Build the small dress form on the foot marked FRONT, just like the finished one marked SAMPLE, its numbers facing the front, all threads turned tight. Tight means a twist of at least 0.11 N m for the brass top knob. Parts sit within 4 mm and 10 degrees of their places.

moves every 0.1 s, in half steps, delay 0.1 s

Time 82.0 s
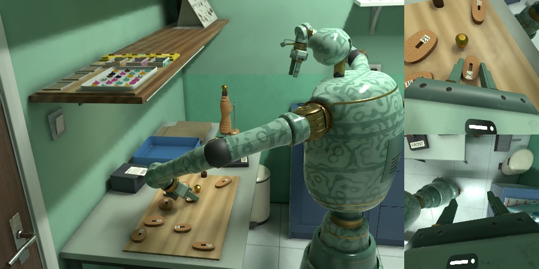C523 R605634753476596489491509599069e675612726 L479708593554570546565500424037e504635534

L502496499
L500474500500500500495
L501450502
L504428507501498502500
L508416518500494500500
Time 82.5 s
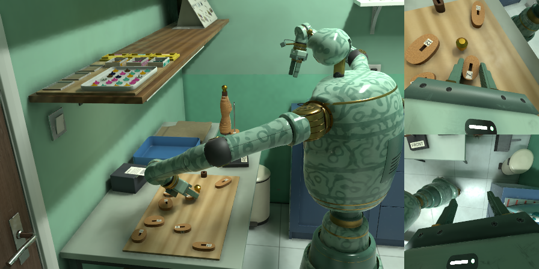C523 R605634753476596489491509599069e675612726 L479703593554571546565500424036e505633532

L519412540498490501500
L529416562498486501500
L538418577499482503500e505468485
L543418586499478503500
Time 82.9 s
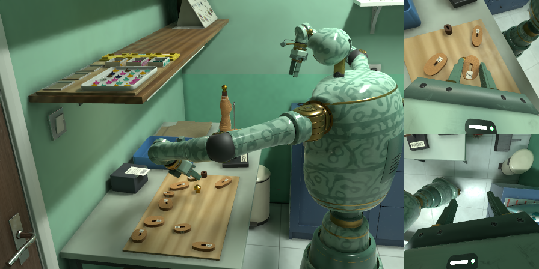C523 R605634753476596489491509599069e675612726 L483686601550572549570500429036e507627526

L544418588498476501500
L545418589498476501500
L547422588500476500500
L548422590500476500500
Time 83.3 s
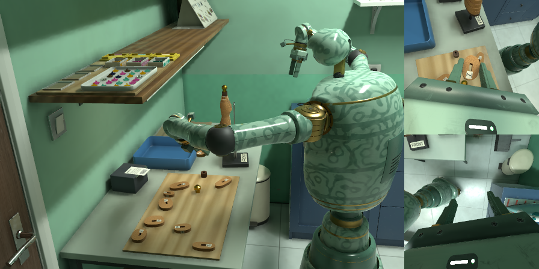C523 R605634753476596489491509599069e675612726 L492669619540574555581500441036e506621526

L550422589500474500500
L549422587502474499500e489460541
L551422586503474501500
L552424588503472498500
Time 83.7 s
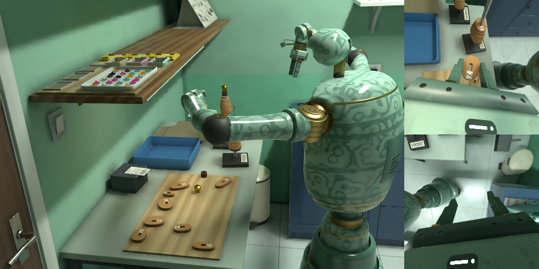C523 R605634753476596489491509599069e675612726 L502653637529574561590500456036e504614534

L553424590503472498500
L554428589504472500500
L557434589504470500500e507438575
L558444587506470499500e513438578
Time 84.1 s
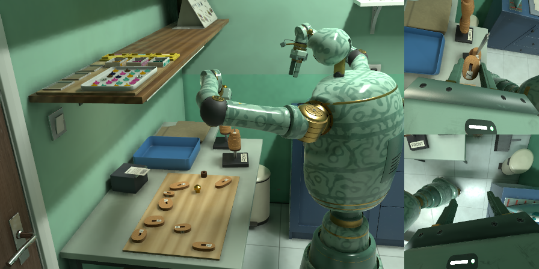C523 R605634753476596489491509599069e675612726 L514637656517573566597500474036e503604547

L551466575504474500500e516448572
L540490560503480498500e516464563
L524516537502488499500e507488540
L512530516
